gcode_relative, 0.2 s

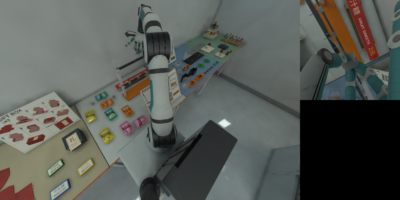R 633 -327 428, 22 14 -96, 19 -98 -10, 12, tips 0 -14 146, 98 -32 141, 8 12 145, -7 12 146, -89 -29 144. Base. Camera -5 136 864, 42 -39 -82, -68 -73 0

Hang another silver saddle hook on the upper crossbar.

G91 G1 X-11.7 Y-12.1 Z4.5 A-5.2 B-1.1 C15.1 S0.3
